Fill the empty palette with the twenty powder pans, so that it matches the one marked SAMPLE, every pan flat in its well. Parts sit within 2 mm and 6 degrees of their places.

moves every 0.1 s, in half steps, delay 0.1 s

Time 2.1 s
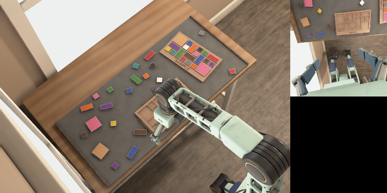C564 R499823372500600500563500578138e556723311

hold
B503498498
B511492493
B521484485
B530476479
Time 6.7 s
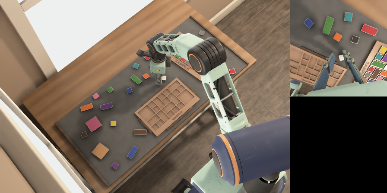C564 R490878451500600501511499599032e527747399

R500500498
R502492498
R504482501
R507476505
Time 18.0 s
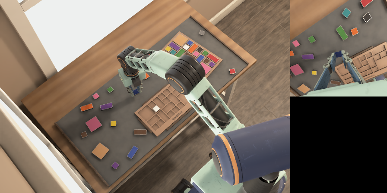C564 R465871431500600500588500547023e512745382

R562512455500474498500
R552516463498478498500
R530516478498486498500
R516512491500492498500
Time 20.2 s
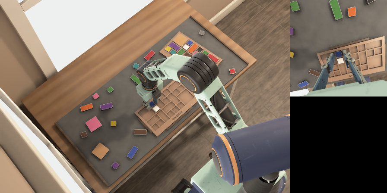C564 R481877420500600500575500566034e520739380

hold
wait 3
R500492500
R496486501
R476478505
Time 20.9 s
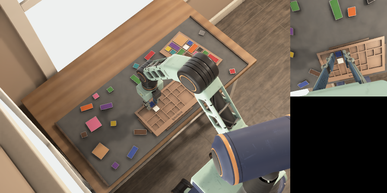C564 R481877420500600500575500566033e520739379

R453476509500502500500
R425482513500504498500
R404490517500504500500
R394498519500504500500
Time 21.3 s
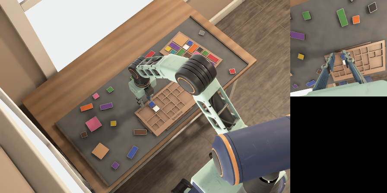C564 R471872422500600500576500565033e516740379

R392500522500504500500
R390500522500504502500
R388500522500504502500
R388502520500504502500
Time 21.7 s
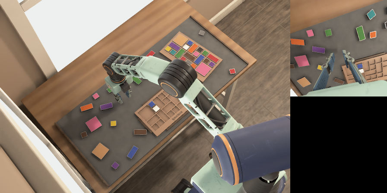C564 R448872427501600499578499563033e504752382

R394504519500504502500
R404506519502504502500
R420508518502504502500
R449508510
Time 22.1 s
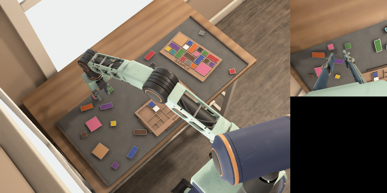C564 R425873431502600499580499560033e491770385

R476506505
R492502502501500504500
hold
R500500502
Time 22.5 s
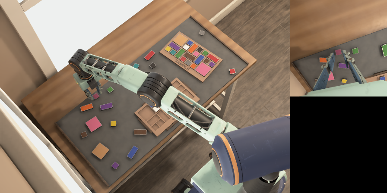C564 R417874432501600500580499560033e487778386

hold
hold
hold
R498512500
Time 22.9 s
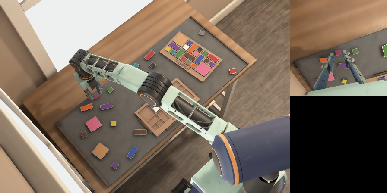C564 R418874433500600500580500560033e487777387

R498524502
R498524500
R500516500
hold
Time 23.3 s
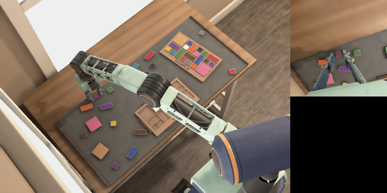C564 R417878433500600500580500560033e487779387

hold
hold
R500500500500500500487
hold
hold
